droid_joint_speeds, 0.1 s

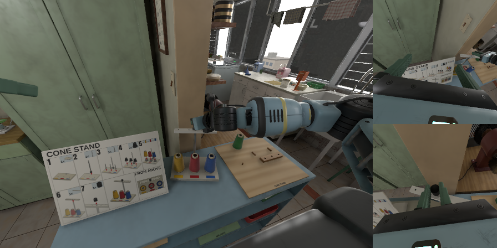R joints 115 52 -106 119 38 -58 -101, 569 -209 286, 83 12 -54, 14 -99 0, 21. L joints 15 130 28 124 -70 35 31, 437 233 531, 78 -34 -53, -43 -90 -5, 110. Torso joints 499. Base. Head -17 34. Camera 123 -26 602, 79 -24 -56, -29 -96 0

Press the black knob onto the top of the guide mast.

[-0.04, -0.01, -0.03, -0.01, -0.01, 0.01, -0.02, 0.99, 0.00, 0.00, 0.00, 0.00, 0.00, 0.00, 0.00, 0.00, 0.000, 0.000, 0.000, 0.00, 0.00, 0.00]
